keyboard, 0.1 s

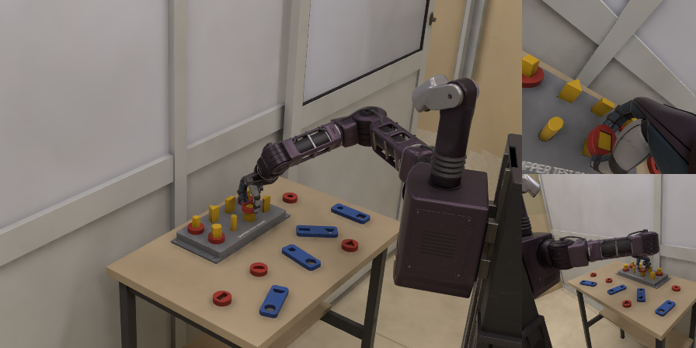R 17 981 1786, 2 100 0, -55 1 84, 38, tips 12 13 104, 20 63 105, 5 63 105, -8 35 47, -18 35 43. Base. Camera 1051, 2 44 90, 100 -5 0

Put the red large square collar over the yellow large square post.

> f7 x15
